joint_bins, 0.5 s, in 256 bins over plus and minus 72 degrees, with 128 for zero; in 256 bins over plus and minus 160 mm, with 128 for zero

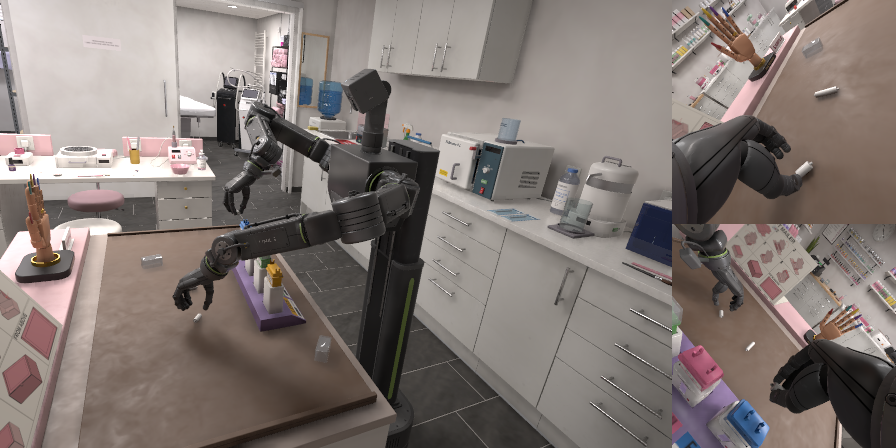R joints 118 37 -108 129 69 -69 85, 450 -58 1043, 1 0 -100, 98 21 1, 7, tips 13 28 105, 18 48 106, 3 48 105, -10 41 102, -23 43 91. L joints 100 46 -121 91 90 -30 11, 595 191 897, 0 1 -100, -81 58 1, 30, tips 13 -18 104, 18 -61 105, 3 -60 105, -11 -61 102, -23 -63 92. Torso joints 704. Base. Camera 681 1060 1452, -42 -84 -35, -90 41 10

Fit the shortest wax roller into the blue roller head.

136 124 118 135 127 128 145 0 128 128 128 128 128 128 128 128 128 128 128 128 128 128 128 128 128 128 128 128 128 128 95 128 128 128 128 128 128 128 128 128 128 128 128 128 128 128 129 128 128 128
